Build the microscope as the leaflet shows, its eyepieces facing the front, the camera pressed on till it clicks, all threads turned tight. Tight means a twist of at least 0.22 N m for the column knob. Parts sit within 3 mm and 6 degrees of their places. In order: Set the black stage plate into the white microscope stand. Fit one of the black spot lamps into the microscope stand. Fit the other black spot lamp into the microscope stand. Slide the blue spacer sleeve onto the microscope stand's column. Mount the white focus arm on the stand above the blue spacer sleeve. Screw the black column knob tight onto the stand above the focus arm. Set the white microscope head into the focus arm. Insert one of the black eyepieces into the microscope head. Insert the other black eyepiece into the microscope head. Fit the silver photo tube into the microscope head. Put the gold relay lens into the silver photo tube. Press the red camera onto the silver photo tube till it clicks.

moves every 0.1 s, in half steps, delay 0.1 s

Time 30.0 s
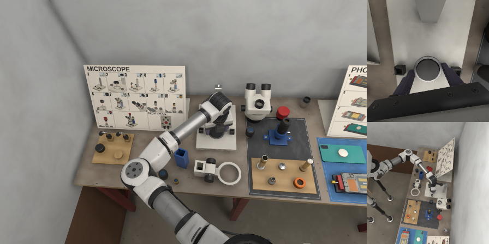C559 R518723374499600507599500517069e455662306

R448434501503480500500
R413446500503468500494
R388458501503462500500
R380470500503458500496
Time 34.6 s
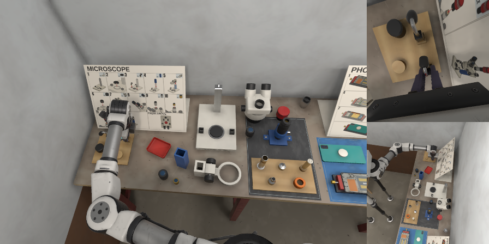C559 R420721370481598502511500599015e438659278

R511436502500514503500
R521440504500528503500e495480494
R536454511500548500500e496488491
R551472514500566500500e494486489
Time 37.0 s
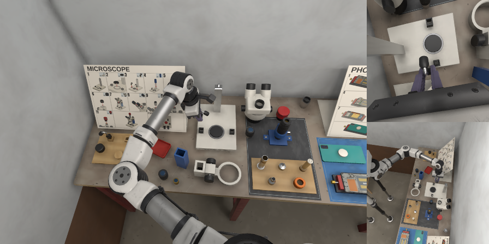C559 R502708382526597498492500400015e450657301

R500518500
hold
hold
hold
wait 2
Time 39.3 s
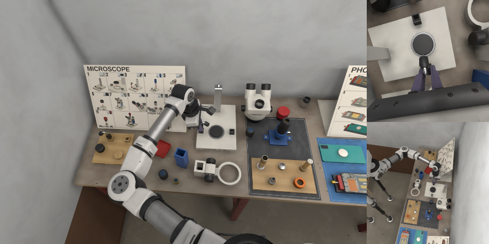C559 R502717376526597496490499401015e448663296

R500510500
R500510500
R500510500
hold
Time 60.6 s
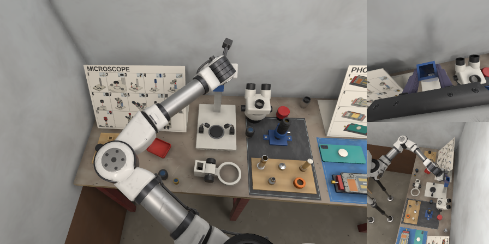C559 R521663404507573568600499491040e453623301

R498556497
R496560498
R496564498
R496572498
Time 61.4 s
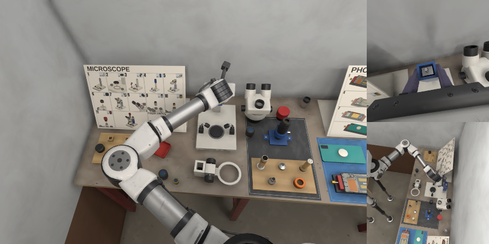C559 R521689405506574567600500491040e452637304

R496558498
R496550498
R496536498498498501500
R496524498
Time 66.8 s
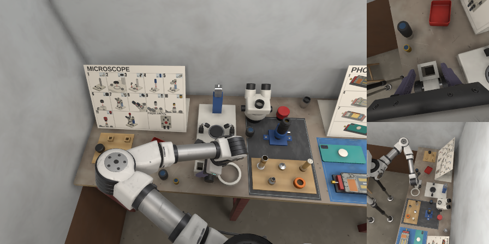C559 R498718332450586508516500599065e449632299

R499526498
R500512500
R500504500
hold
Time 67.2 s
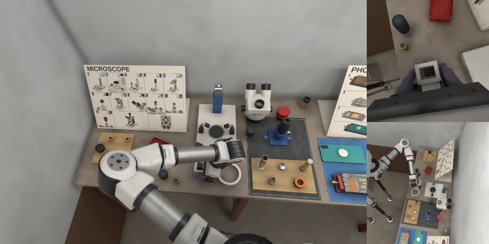C559 R498722332450587508516500599065e449634300

R500500500500500500460
R500500500500500500460
R500500500500500500460
hold
R500500500500500500460
R500500500500500500460
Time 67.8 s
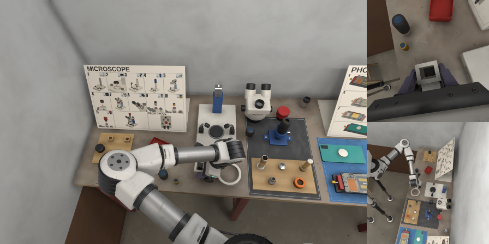C559 R498722332450587508516500599047e449635300

R500500500500500500490
R500500500500500500490
R500500500502500499490
hold
hold
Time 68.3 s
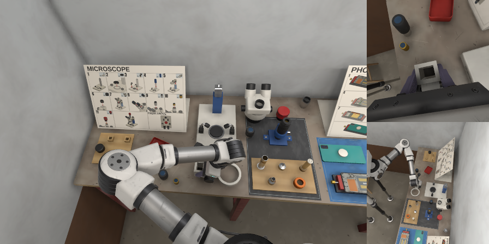C559 R498722332451587508515500599047e449635299

hold
hold
R502468506500506500500
R505434516500512500500
R514412545500532500500
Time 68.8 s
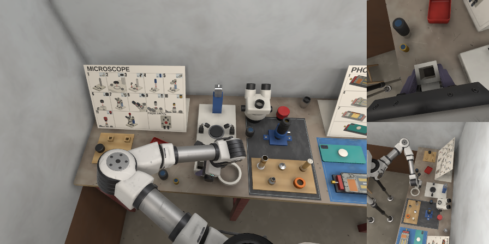C559 R498716334451586510520500598047e449630298

R525406574500552500500
R532410596500566500500
R535416601502574499500
R535418604502576499500e488496481
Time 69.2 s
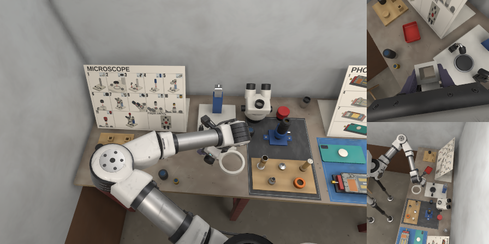C559 R504697352460587530561500579047e451618296

R537416602500576500500e485516486
R535420601500574500500e492508493
R536422595502572499500e499496496
R534428585502566499500
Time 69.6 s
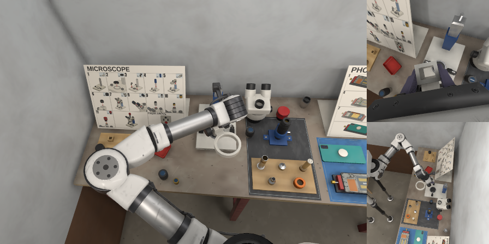C559 R512681374482587547594500535047e449619294

R530436573500558500500
R524450559500546500500
R519460546502536499500
R514470532502526499500
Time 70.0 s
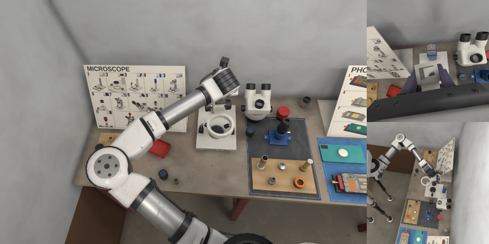C559 R518670387500586551600500500047e451620297

R508478521500518500500
R506488511
hold
hold
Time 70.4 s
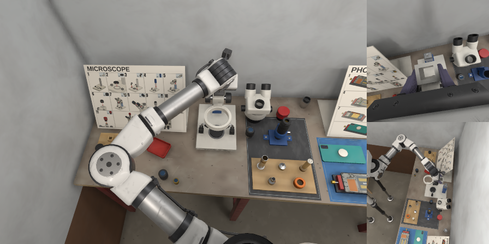C559 R519667390504586551600500492047e451621298

hold
R499496498497500500500
hold
hold
R500498497
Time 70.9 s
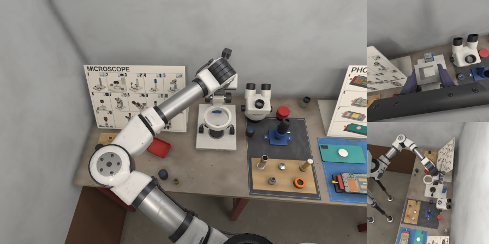C559 R519667390505586550600500492047e451621298

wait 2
R504498522498502501500
R508500547
R510504563
R508508561498500501500
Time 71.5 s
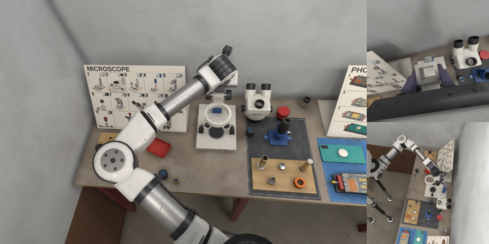C559 R520668397505587550600500491047e455622304

R504520539
R501532514
R498532501
R499524498497500500500
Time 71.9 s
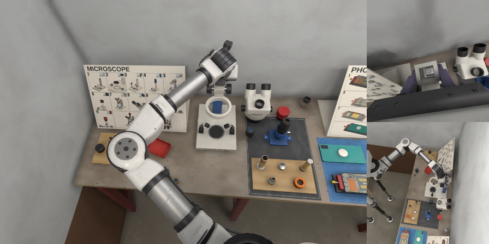C559 R521674404504587550600500491047e458626308

R500516497
R500510497
R500506497
hold
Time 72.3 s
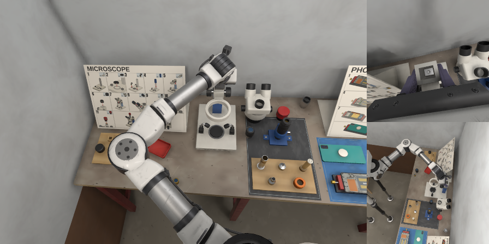C559 R521678404504587549600500491047e458627308

hold
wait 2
R500506497
R500522497
R499536498
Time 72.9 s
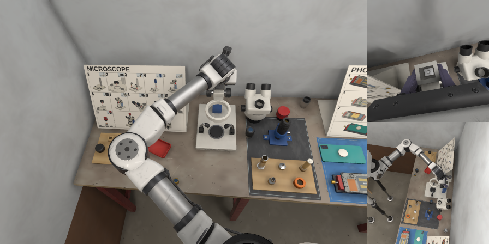C559 R521679404504587549600500491047e458628308

R499540498
R500534497
R500526497
R500512497
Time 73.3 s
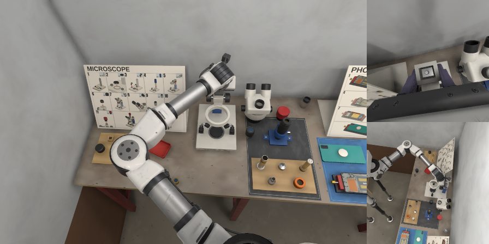C559 R521688404504587549600500491047e457632309

R500502497
hold
hold
R500496500
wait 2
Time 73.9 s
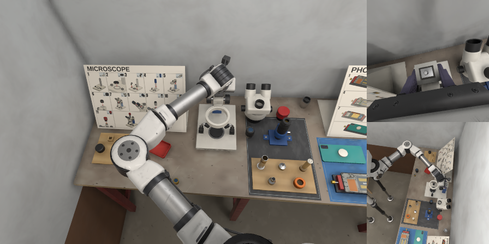C559 R521688404504587549600500491047e457632309

hold
R499500498500500500513
R499502498
R499504498
hold
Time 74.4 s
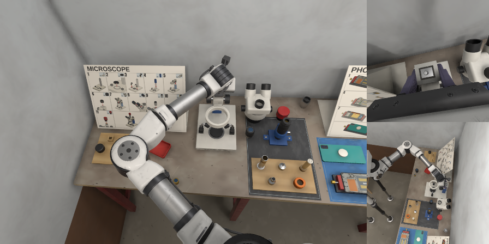C559 R521688404505587550600500491052e457633309

R499504498
hold
hold
R501476494
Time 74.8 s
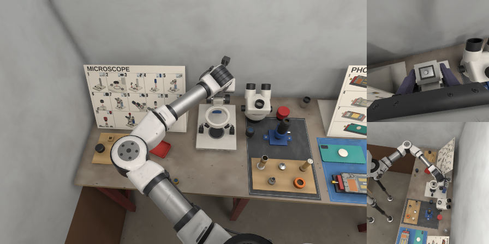C559 R521689404504587549600500491060e457633309

R499452488
R498436484
R494434482500496500500
R476442478498486501500
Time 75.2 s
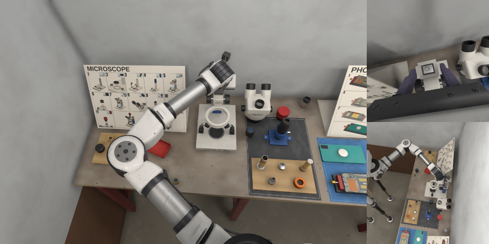C559 R520679402504587549600500491060e456626306

R451458474496472501503
R420488470492452499500
R398516467488436497504
R385532463486428495500
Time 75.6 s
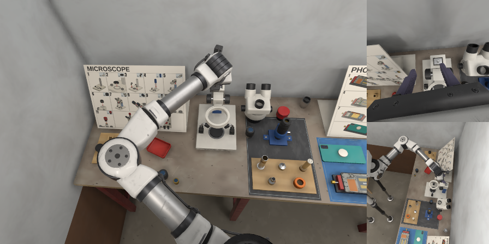C559 R507673396492589545598500518060e453621300

R381536461488424494500
R378536461490424493500
R380536460490424493503
R382536459490424490500
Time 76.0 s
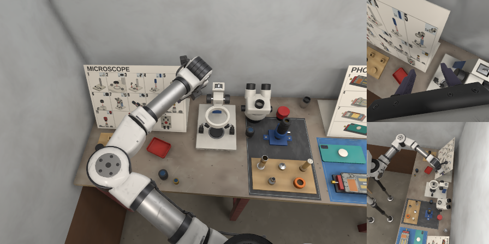C559 R482680388476593527574499568067e448621294

R383536460492424489500
R384536459493424488500
R386536461496424488504
R387536462499424488500
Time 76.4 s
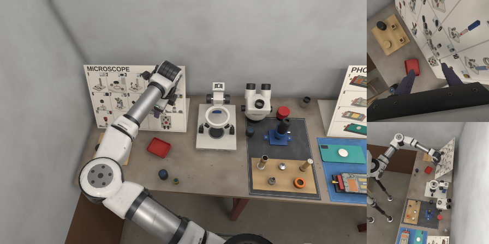C559 R457688379474596507525500597071e444626288

R390534463500424487500
R390534463502424486500
R388536464503424488500
R389534465506426488500
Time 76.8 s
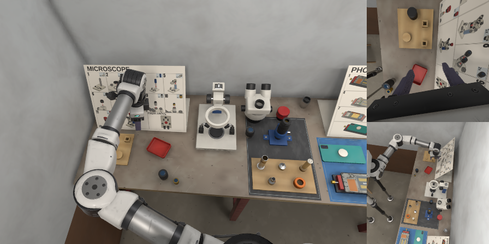C559 R433695371484599495469500595071e440632284

R389534465507426490500
R390534467508426491500
R393532470510428493500
R402530473511436494500
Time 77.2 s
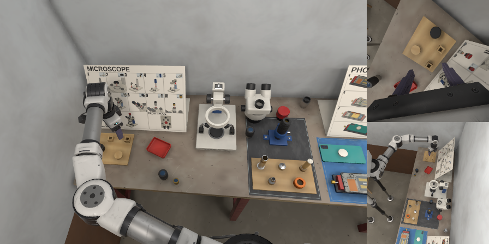C559 R409703364496600494423500564071e438639281

R416528478509444496500
R435532484508456497500
R453538488506468501500
R472536493504482502500
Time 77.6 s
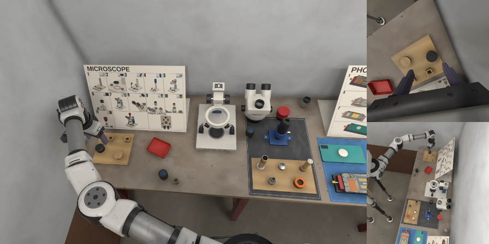C559 R393710360501600499405501530071e438645283

R489530498
R498516501500500500500
hold
hold
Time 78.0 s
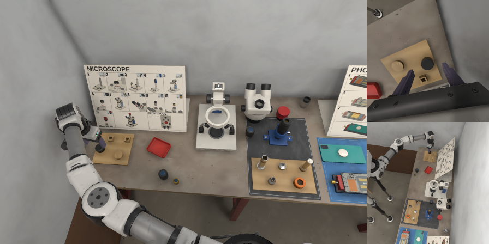C559 R390715359500600500403500525071e439647283

hold
R500500500
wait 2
R500518500500500500492
R500536500500500500486
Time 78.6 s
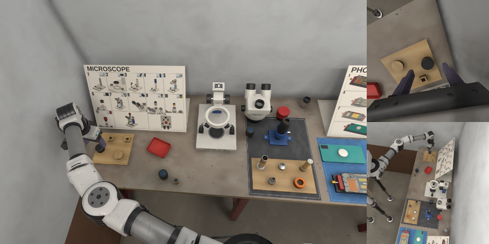C559 R390715359500600500403500525071e439648283

R502546499
R499544498
R499534498
R500524500
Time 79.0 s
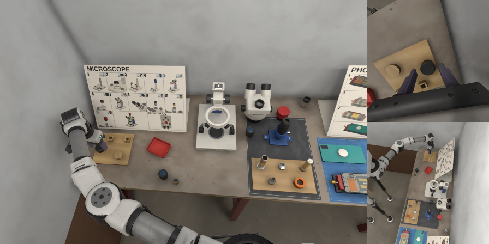C559 R390724359500600500403500525057e439652284

R500512500
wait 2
R500500500500500500460
R500500500500500500460
R500500500500500500460
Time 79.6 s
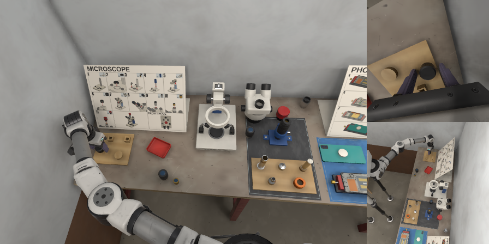C559 R390727359500600500403500525057e440653285

hold
R500500500500500500460
R500500500500500500463
hold
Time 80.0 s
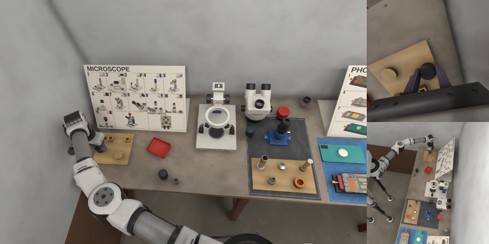C559 R390727359500600500403500525037e440653284

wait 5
R507470502
R518442504500504500500
R548428514500510500500
R581436524500516500500
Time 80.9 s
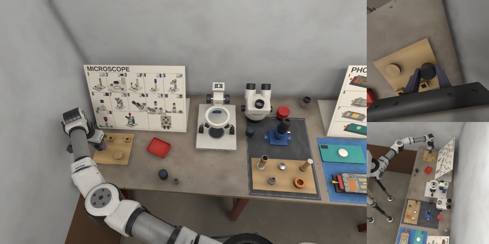C559 R393719360500600500404500527037e438647281

R602446529500520500500
R608454531500522497500
R610456533500522497500e501482502
R614458535499522498500e506482508
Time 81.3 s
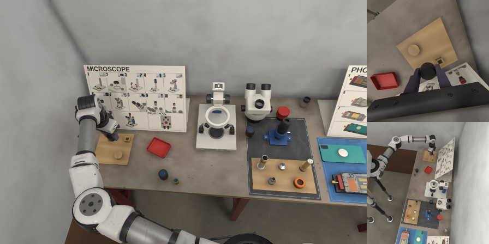C559 R415707366500600501409500541037e437641278

R614460535500520500500
R612462536500520500500
R610464537500522497500
R610462537500522497500
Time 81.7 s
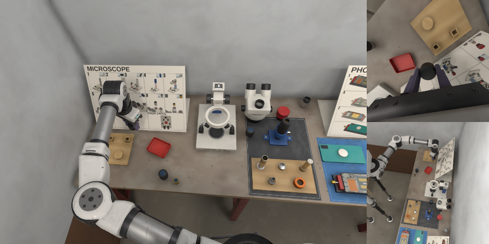C559 R439699373500600501416499555037e439636283

R610464537500520500500
R612464539500520500500
R612464539499520498500
R610464537499520498500
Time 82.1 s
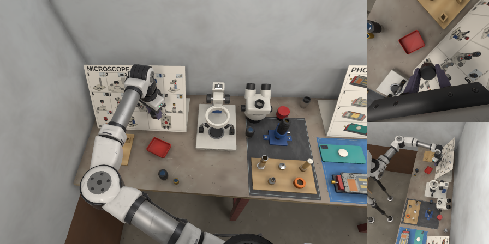C559 R463691381500600501426500567037e446631294

R610462537500522500500
R612462536500522500500
R611462535500520500500
R609460536502518499500
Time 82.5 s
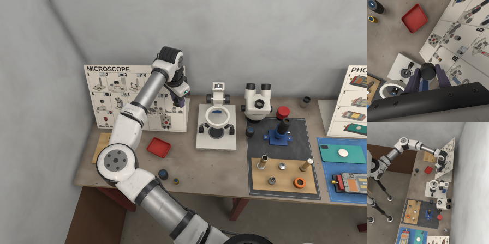C559 R486683389500600500437500578037e456627306

R610458533502518499500
R608456531500520500500e565486554
R607456530500518500500e571488554
R600462527500516500500
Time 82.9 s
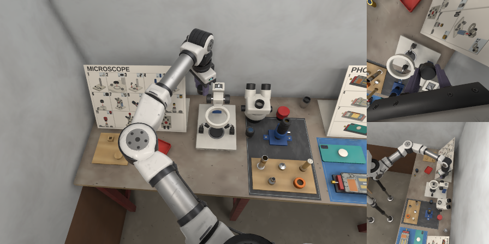C559 R510674396501600500449500586037e470624317

R585478524500514500500
R566494518500512500500
R537512510
R514522505
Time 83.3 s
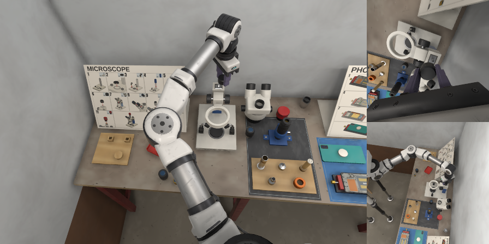C559 R527670400500600500457500590037e480623324

R501518502
hold
hold
hold
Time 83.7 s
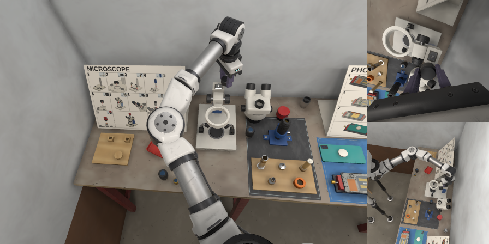C559 R527673401501600500457500590037e480624324

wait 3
R481500504501502502500
R463502510
R464510509500502500500
R478516507
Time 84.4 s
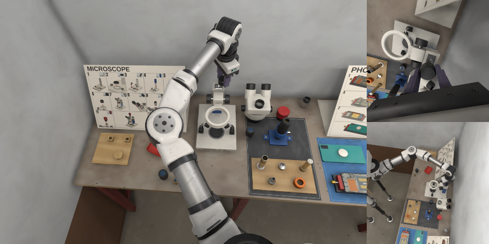C559 R522673402500600500458500591037e478625323

R491512504
hold
hold
hold
R500504500
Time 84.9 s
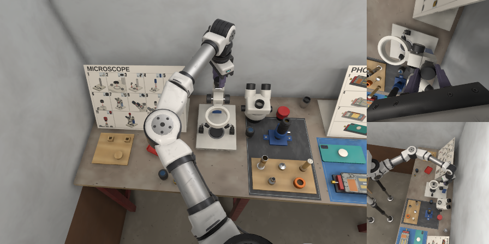C559 R521676403500600500458500591037e478625323

R500508500
R500510500
R500510500
R500510500
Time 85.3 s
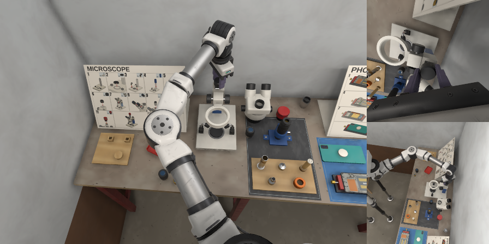C559 R521677403500600500458500591037e477626323

R499510498
R499510498
R500512500
R500512500
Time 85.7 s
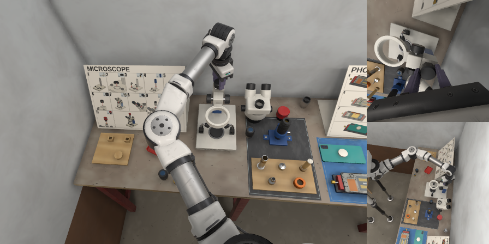C559 R521679403500600501458500591037e477627323

R499512498
R499514498
hold
hold
R499514498500536503500
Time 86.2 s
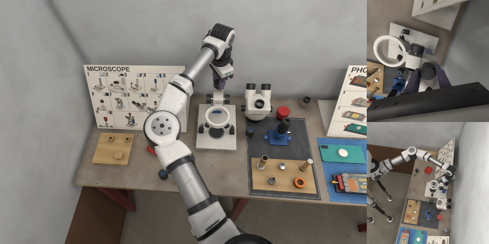C559 R521679403500600501458500591037e477627323

R499514498500570503500
R499514498500584503500
R499514498500586503500
R499514498500586503500
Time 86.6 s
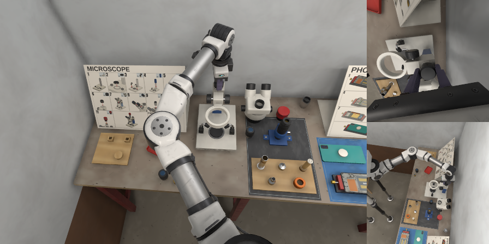C559 R521679403500600501513499599037e477628324

R499514498500580503510
R500514497500552503500
hold
hold
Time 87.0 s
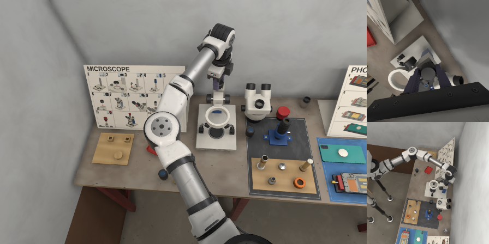C559 R521681403500600500549500587047e477630324

hold
R500500500500502500500
hold
hold
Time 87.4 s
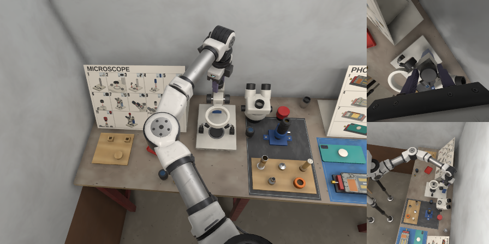C559 R521681403500600500550500587047e477630324

hold
R500500500500454500500
R500500500502410499500
R500500500500394497500
R500498500500394497460
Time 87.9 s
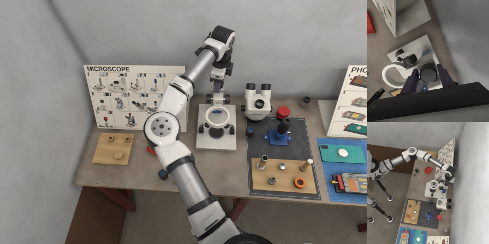C559 R521681403500600501510499599047e477629323

R500498500499394498460
R500500500500400500460
R500500500500436500500
R500500500500484500460
